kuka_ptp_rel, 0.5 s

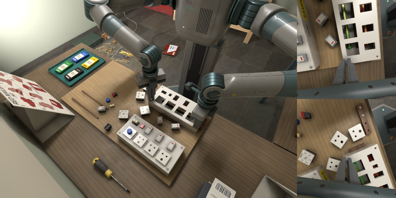R joints 98 15 -107 104 -86 73 -149, 542 6 75, 1 0 -100, -84 54 0, 7. L joints 99 49 -109 115 90 -76 153, 544 264 74, 0 0 -100, -100 3 0, 8. Torso joints 712. Base. Camera 950 320 727, -48 -39 -79, -60 80 -3

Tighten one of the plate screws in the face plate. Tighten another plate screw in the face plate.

R: PTP_REL {A1 1.44, A2 -0.54, A3 -1.38, A4 -0.18, A5 1.36, A6 -1.01, A7 51.36}
R: GRIP(0.5)
L: PTP_REL {A1 0.24, A2 -0.02, A3 0.15, A4 -0.01, A5 0.28, A6 -0.36, A7 -51.62}
L: GRIP(0.5)
SET_torso({t1 -2.9})
